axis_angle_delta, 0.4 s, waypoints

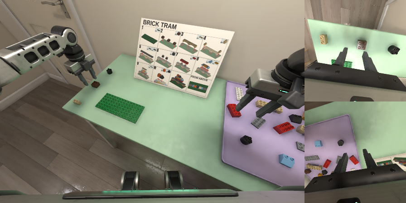R 300 -300 170, 0 0 -100, 41 91 0, 46. L 557 311 66, -1 -1 -100, 88 -48 0, 46. Base. Head -1 53. Camera 114 -1 460, 61 -1 -80, -1 -100 0

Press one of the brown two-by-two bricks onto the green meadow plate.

right position: 0.0 0.0 0.0
left position: 2.5 0.1 -1.2; rotation: 0.07 -0.09 0.99 6.4
base: 0.0 0.0 0.0
